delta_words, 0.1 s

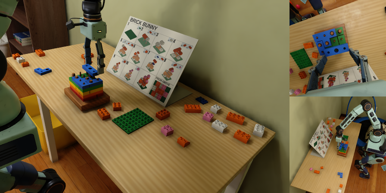R -177 404 858, -1 100 0, -64 0 77, 88. Base. Camera 539, 4 53 85, 100 -7 0

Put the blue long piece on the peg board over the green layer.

R down 6 close 8 B500500500
